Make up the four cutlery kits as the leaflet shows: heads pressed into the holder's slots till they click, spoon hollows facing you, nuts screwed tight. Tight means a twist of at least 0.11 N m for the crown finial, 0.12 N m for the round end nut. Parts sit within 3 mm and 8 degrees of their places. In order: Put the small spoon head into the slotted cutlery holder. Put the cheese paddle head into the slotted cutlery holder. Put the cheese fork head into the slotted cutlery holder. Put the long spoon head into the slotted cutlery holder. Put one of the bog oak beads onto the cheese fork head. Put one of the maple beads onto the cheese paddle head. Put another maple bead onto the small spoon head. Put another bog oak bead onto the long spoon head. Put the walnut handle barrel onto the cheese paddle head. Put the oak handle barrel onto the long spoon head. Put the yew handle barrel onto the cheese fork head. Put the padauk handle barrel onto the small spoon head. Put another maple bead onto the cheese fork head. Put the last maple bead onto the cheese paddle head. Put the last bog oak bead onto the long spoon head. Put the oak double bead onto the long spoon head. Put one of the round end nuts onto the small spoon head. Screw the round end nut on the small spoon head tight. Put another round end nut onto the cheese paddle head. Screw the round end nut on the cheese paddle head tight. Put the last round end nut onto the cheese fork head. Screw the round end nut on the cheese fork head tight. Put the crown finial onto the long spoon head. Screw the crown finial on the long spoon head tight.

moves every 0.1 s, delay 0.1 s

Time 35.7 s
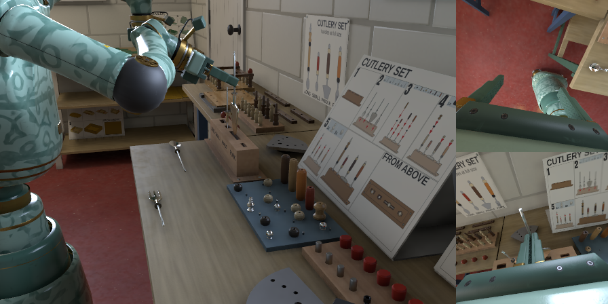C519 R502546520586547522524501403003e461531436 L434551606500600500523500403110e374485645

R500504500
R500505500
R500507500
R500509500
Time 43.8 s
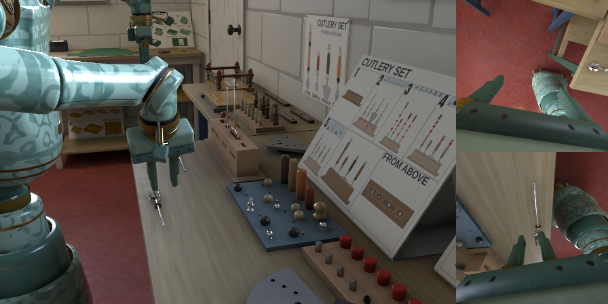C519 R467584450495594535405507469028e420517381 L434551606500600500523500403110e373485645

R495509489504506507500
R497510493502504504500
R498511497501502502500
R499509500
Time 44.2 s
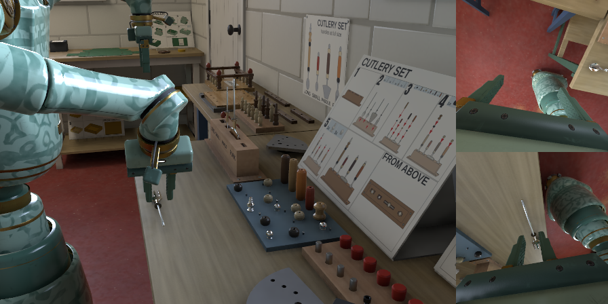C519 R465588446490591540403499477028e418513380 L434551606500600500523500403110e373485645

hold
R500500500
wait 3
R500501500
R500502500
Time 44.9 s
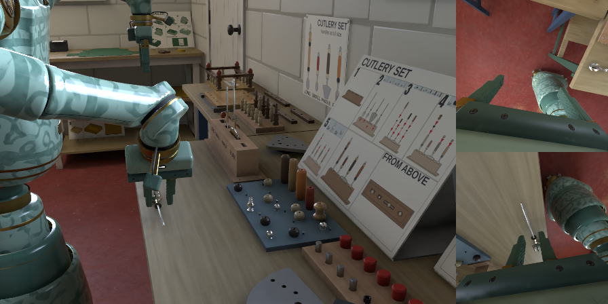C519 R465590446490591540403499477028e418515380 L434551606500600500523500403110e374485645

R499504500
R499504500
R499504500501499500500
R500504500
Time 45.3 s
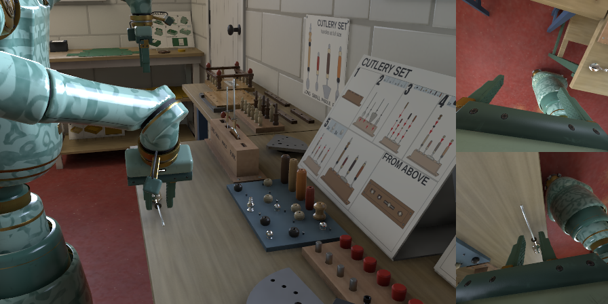C519 R465591446490591541403499477028e418516380 L434551606500600500523500403110e374485645

R500504500
R499504500
R499504500
R500504499
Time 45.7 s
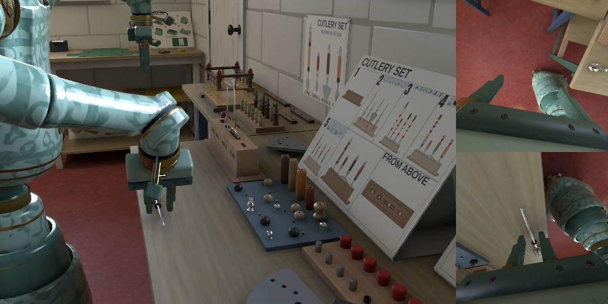C519 R465593446489591541403499476028e418517381 L434551606500600500523500403110e374485645

R500504499
R500503500
R499502500
R499502500
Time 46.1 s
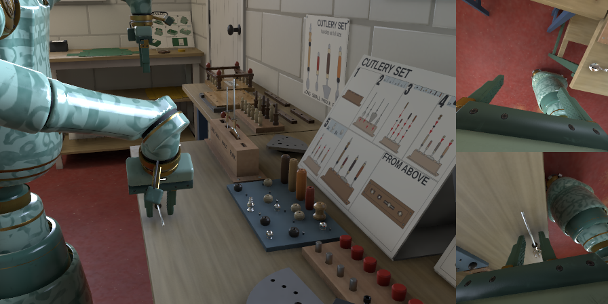C519 R465595446489591541403499476028e418518381 L434551606500600500523500403110e374485645

hold
R500501500
R500502500
R500500500
hold
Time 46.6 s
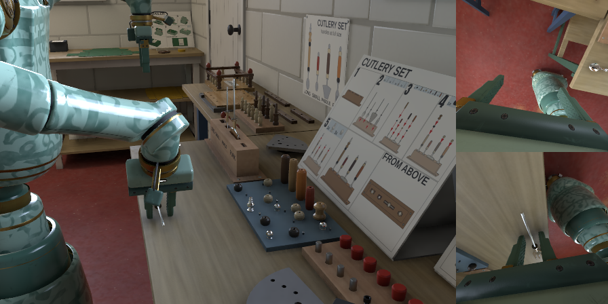C519 R465596446489591541403499476028e418519381 L434551606500600500523500403110e374485645

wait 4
R500500500500500500473
hold
hold
hold
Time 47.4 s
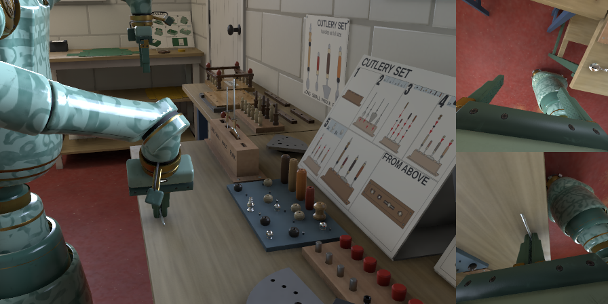C519 R465596446489591541403499476003e418519381 L434551606500600500523500403110e374485645

hold
R499495500
R499488500
R501482503499498498500
R504479506497496495500
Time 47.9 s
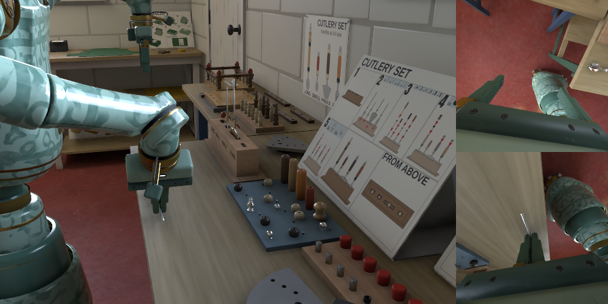C519 R465592446490591541403500476003e418517380 L434551606500600500523500403110e374485645

R507480509495493491500
R508484513493490489500
R509486515492489488500
R511487515492489487500
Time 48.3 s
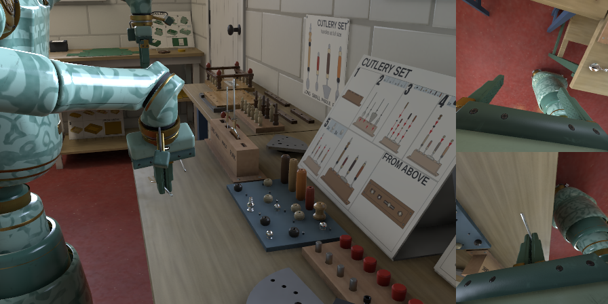C519 R468584451498595532407510464003e419517381 L434551606500600500523500403110e374485645

R511488515492489487500
R510488515492489487500
R510487515493488487500
R511487515493488487500
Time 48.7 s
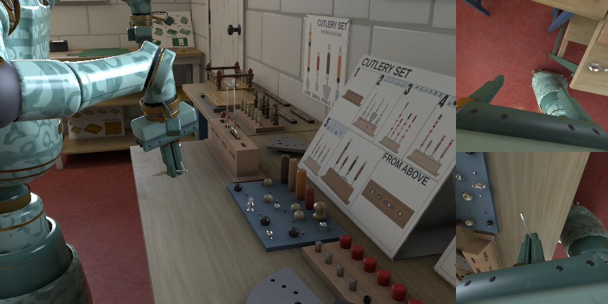C519 R473579458513597521419523447003e424523385 L434551606500600500523500403110e374485645

R511487515492489487500
R511486516492489487500
R510486516492489487500
R511486516492489487500
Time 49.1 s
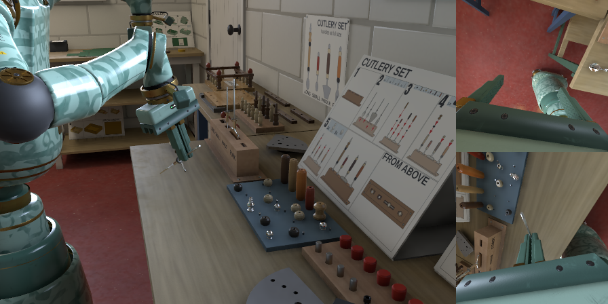C519 R478573465530595514435530430003e430529391 L434551606500600500523500403110e374485645

R511486516492489487500
R511486516492489487500
R511486517493488487500
R510485517493488487500
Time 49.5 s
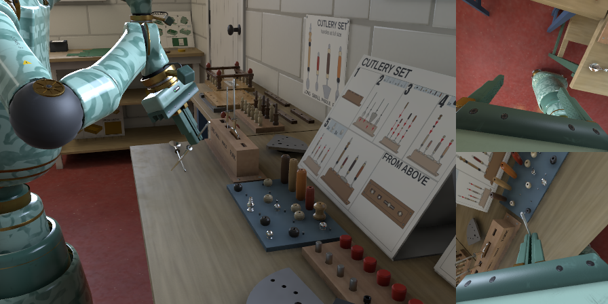C519 R483566472546588509455532417003e437534398 L434551606500600500523500403110e374485645

R510485516492489487500
R511485517492489487500
R510485517492489488500
R510485517493489487500
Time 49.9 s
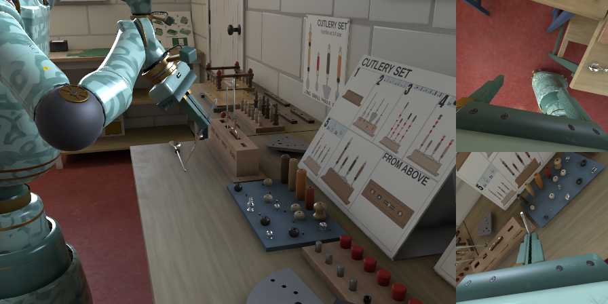C519 R487560480561579508476529407003e442537405 L434551606500600500523500403110e374485645

R510485518493488487500
R510485518492488487500
R510485517492489487500
R509484517493489487500
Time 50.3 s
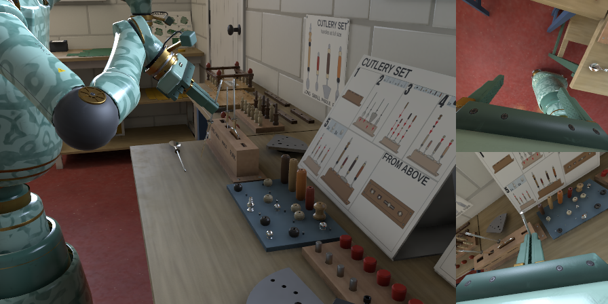C519 R492553488574566512498519402003e446539411 L434551606500600500523500403110e374485645

R508485517493489488500
R508486516493490488500
R507488514495491490500
R505490511496493492500
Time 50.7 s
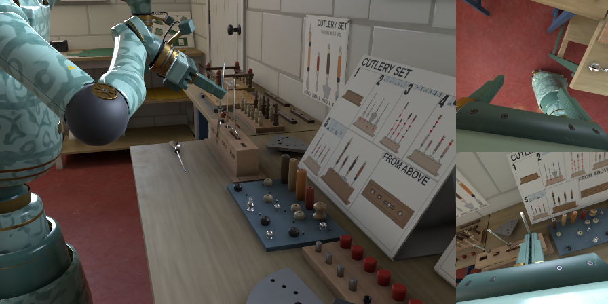C519 R496547495583553517516507402003e449538415 L434551606500600500523500403110e374485645

R504493507497495495500
R502495505498496496500
R501496503
hold
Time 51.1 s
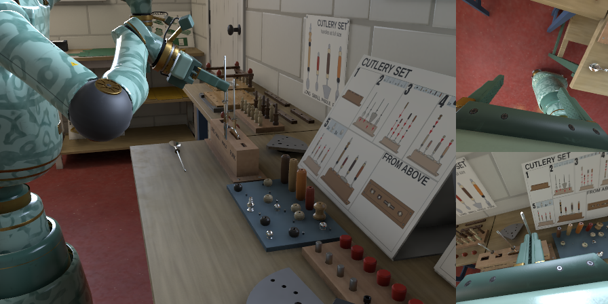C519 R497544498585547521523502403003e450537416 L434551606500600500523500403110e374485645

hold
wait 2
R508500501
R517500503
R520501504
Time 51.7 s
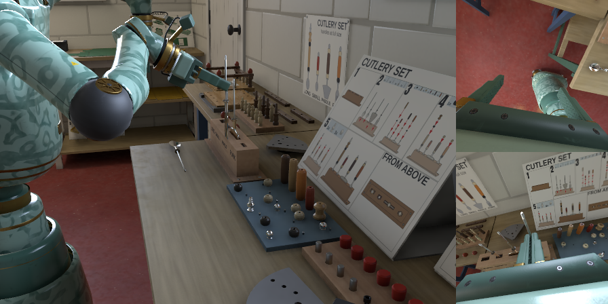C519 R499544499586547521523502403003e450536416 L434551606500600500523500403110e374485645

R519501504
R513504502
R506507501
hold
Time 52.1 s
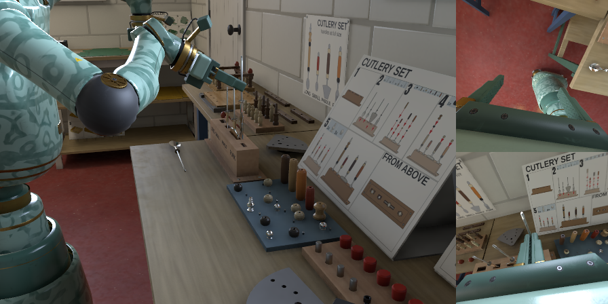C519 R507545500585547521523502403003e452535418 L434551606500600500523500403110e374485645

R500501500
hold
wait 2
R499501500
R499503500
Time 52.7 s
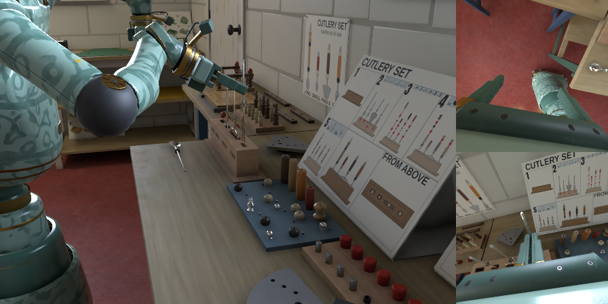C519 R507547501585547522524502403003e452536418 L434551606500600500523500403110e374485645

R500503500
R500503500
R500505500
R500506500
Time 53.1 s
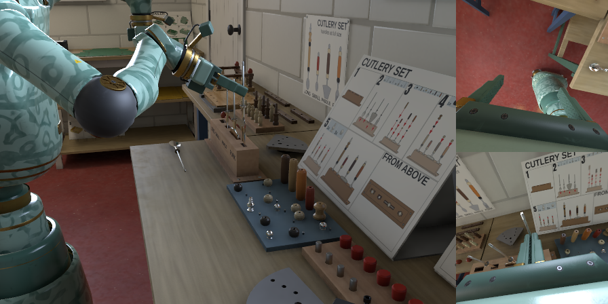C519 R507548501586547522524502403003e451536418 L434551606500600500523500403110e374485645

R500504500
R500504500
R500506499500499500500
R500505499
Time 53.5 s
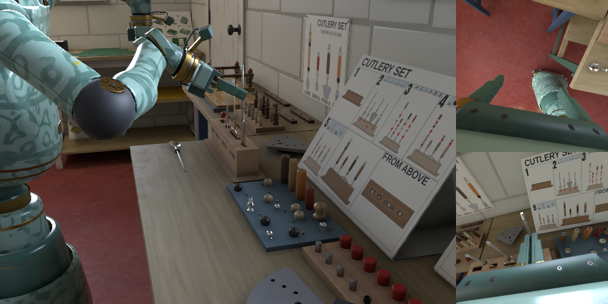C519 R507550501586547521524502403003e451537418 L434551606500600500523500403110e374485645

R500505500
R500508500
R500510500
R501511500
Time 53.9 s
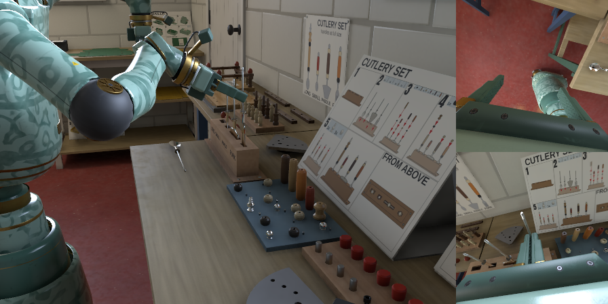C519 R507551501586546522524502403003e450537417 L433551606500600500523500403110e373485645

R501511500
R501510500
R501510500
R500510500
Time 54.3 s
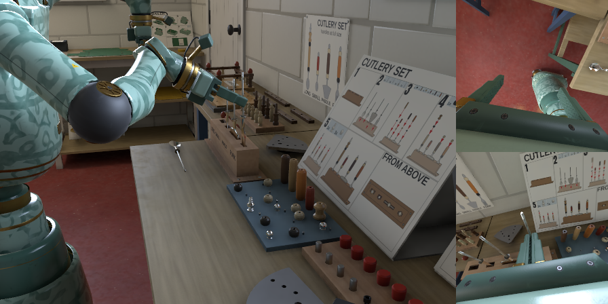C519 R507554501586546522524502403003e450538417 L433551606500600500523500403110e374485645

R500510500
R501511500
R501511500
R500511500
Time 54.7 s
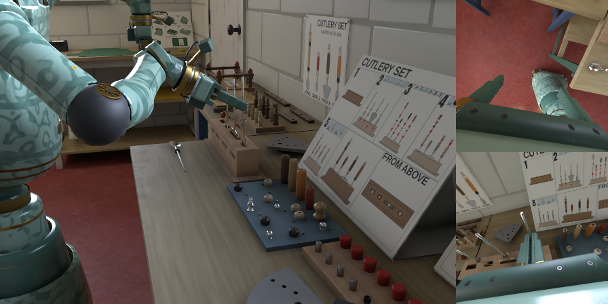C519 R507556501586546522524502403003e449539416 L433551606500600500523500403110e374485645

R500511500
R501510500
R501509500
R500508501
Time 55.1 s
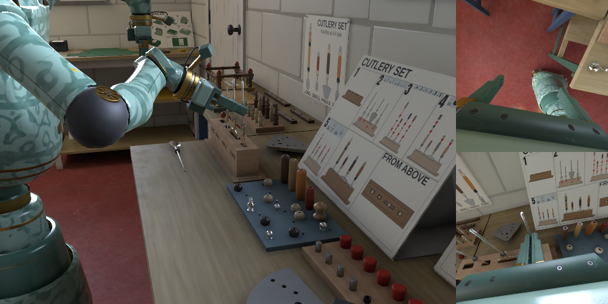C519 R507559501586546522524502403003e448540416 L433551606500600500523500403110e374485645

R500508501
R500508500
R500508500
R500508500
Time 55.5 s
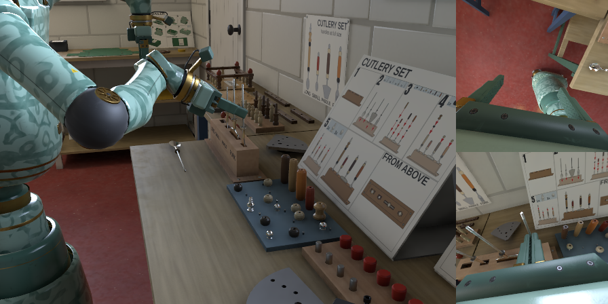C519 R507560501586546522524501403003e448540416 L433551606500600500523500403110e374485645

R500508501
R500509501
hold
R501500500500500500500
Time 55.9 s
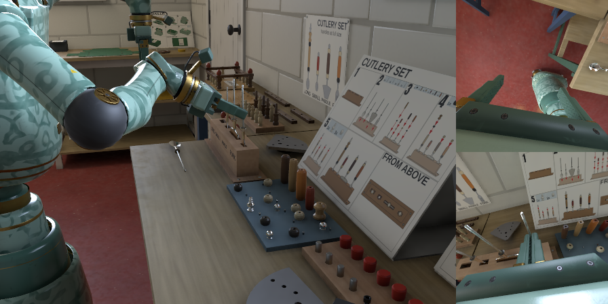C519 R507561501586546522524501403003e448540417 L433551606500600500523500403110e374485645

R501501500500500501500
hold
hold
hold
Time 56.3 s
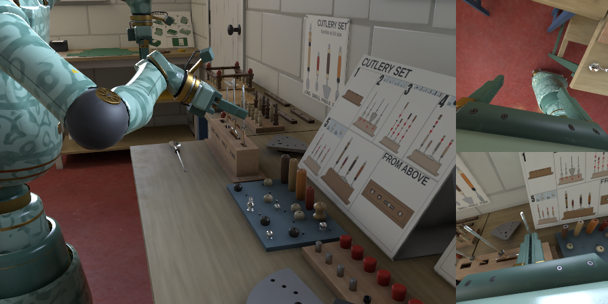C519 R507561501586547522524501403003e448540417 L433551606500600500523500403110e374485645

hold
R500500500
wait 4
R500500500500500500526
hold
hold
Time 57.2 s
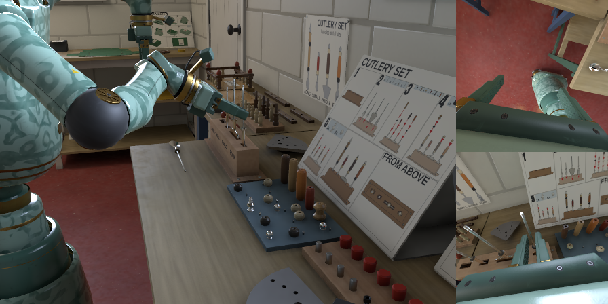C519 R507561501586547522524501403028e448540417 L434551606500600500523500403110e373485645

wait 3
R497499499
R490499498
R482499497500501501500
R475499496501502503500
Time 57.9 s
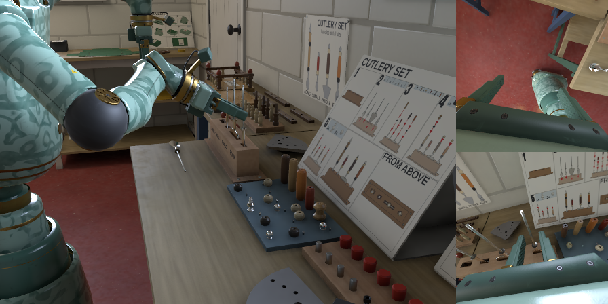C519 R505561500586547522524502403029e447541416 L434551606500600500523500403110e374485645

R474500498503504506500
R480504502505508509500
R485507507507510511500
R489508509507511512500
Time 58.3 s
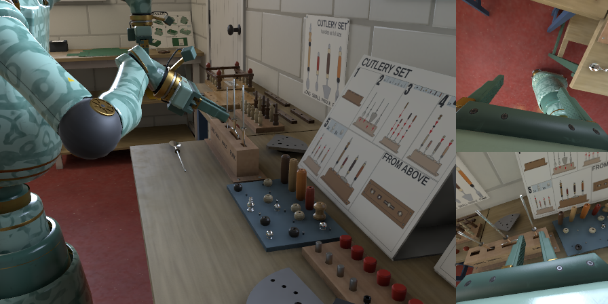C519 R495561499583553519517508402029e445545418 L434551606500600500523500403110e373485645

R490509509507511513500
R490509509508511513500
R491508508507511512500
R491508509507511512500
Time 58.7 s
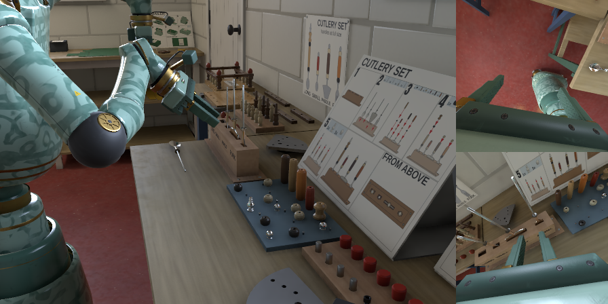C519 R491565503573567513498521402029e444552428 L434551606500600500523500403110e374485645

R490508509508511512500
R490508509508511513500
R490508509507511513500
R490508510507511512500
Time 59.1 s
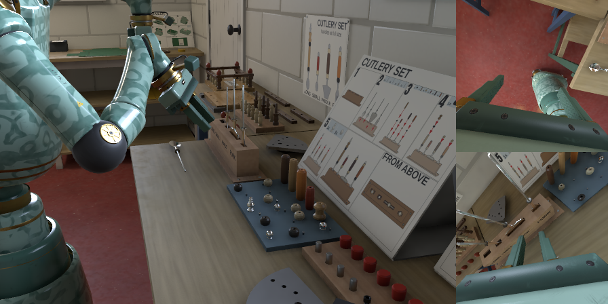C519 R486569507561579510477530407029e442558438 L434551606500600500523500403110e374485645

R490507510507511512500
R490507510508511512500
R490508510508511512500e491508519
R490507510507511513500e498502513
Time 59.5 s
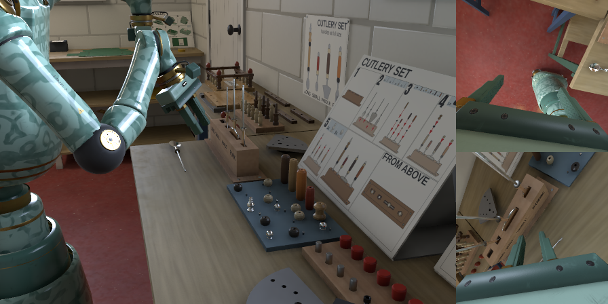C519 R482573512546588510455533417029e438563447 L434551606500600500523500403110e374485645

R489507510507511513500e509493501
R489507510508511512500e515488492
R490507509508511512500e516487490
R490506510508511513500e510491495
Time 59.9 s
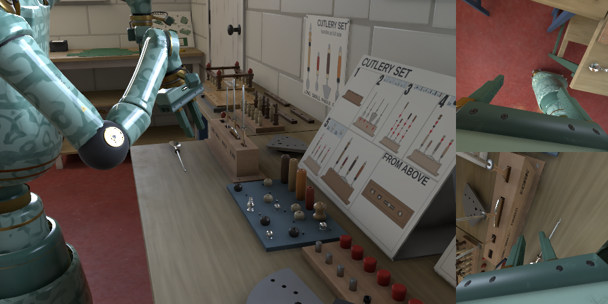C519 R477576516530594514436531430029e441561449 L434551606500600500523500403110e374485645

R490506511508510513500
R489506511508510513500
R489506511508511513500
R490506511508511512500
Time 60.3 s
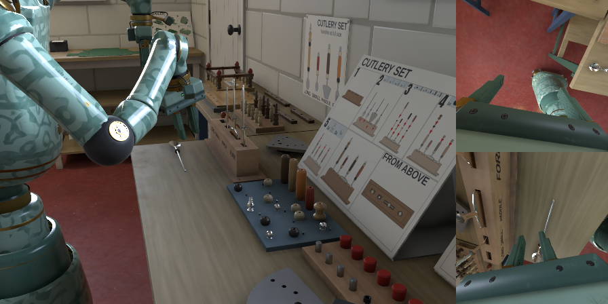C519 R473579521514597522420524445029e442559448 L434551606500600500523500403110e374485645

R491505511508511512500
R490505511508511513500
R490506511508510512500
R491506510507509511500
